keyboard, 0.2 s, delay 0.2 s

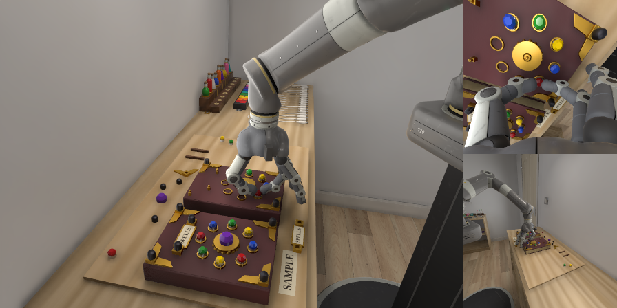R 77 440 633, 1 100 0, 99 -1 13, 7, tips 0 -17 159, 30 95 176, 0 13 161, -30 95 176. Base. Camera 502, 1 47 88, 100 -3 0

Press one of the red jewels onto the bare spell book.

> z9 thumb 0 -3 0 index 0 2 -1 middle 0 4 0 ring 0 3 -2
